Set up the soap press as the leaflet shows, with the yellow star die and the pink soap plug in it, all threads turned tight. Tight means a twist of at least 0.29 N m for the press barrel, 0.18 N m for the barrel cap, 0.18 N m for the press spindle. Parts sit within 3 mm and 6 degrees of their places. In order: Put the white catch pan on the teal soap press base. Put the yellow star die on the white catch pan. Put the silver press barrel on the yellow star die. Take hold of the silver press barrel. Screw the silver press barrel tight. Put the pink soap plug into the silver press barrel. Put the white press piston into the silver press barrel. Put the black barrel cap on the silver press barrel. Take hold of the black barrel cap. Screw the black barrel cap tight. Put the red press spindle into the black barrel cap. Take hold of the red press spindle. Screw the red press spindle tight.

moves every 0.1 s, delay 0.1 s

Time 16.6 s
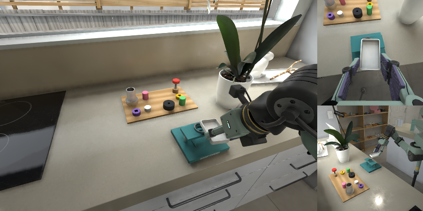C537 R547584320489585551598500522055e598585235 E516537

R513530474499489500500e487531457
R507526487499494500500e490521474
R502516495e495511490
hold
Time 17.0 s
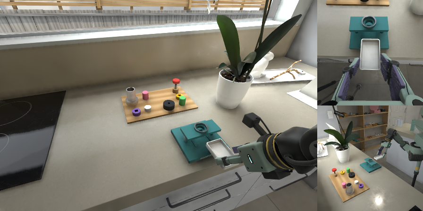C537 R552595311482586548594500535055e593599218 E516537

hold
hold
R499508501500499500500
R497516503
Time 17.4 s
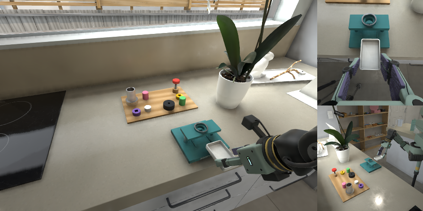C537 R552596311482586548594500535055e593600217 E516537

R495515508
R494510512
R496505509
R498502503
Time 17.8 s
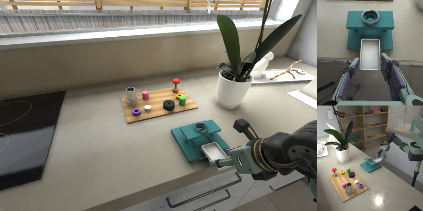C537 R550602314481586548593500536055e593603219 E516537

hold
hold
R498501508500499500500
R495502516
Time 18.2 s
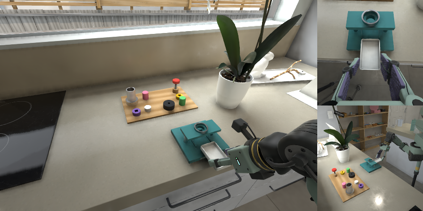C537 R550602315482586548593500536055e593603220 E516537

R493503520
R492503521
R492502520
R492502520501500500500
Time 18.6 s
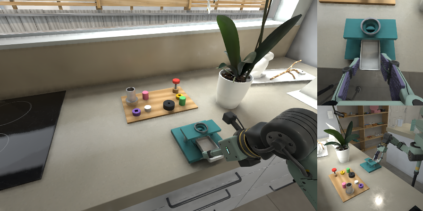C537 R547603323481586547593500537055e595600227 E516537

R493501520
R494500517
R496500511
hold
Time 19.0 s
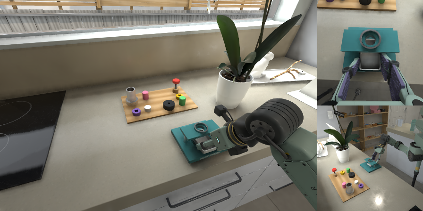C537 R544603331481586548593500537055e597598236 E516537

hold
hold
R500500500500500500517
hold
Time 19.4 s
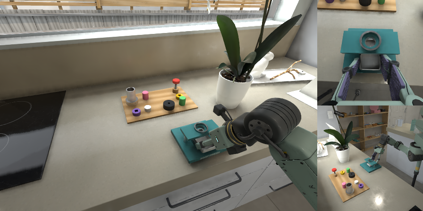C537 R544603331481586548593500537055e597598236 E516537

hold
hold
hold
hold
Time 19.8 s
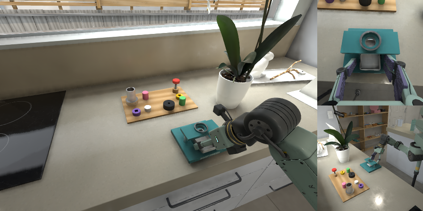C537 R544603331481586548593500537072e597598236 E516537

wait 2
R503493491500500500488
R506487483
R507483482
R505482487
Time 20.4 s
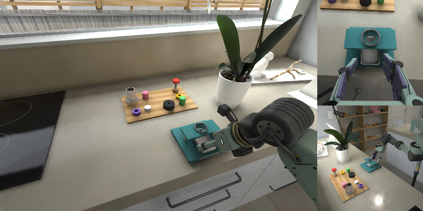C537 R545600327481586548593500537063e597597234 E516537

R501479502502502501500
R498475517506505502500
R494474534510507503500
R490472547513508504500
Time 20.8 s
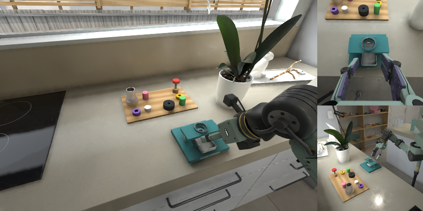C537 R546590330482582554595500532060e597592234 E516537

R488473554515509504500
R488476557516510504500
R487479559513510503500
R487482559508510501500
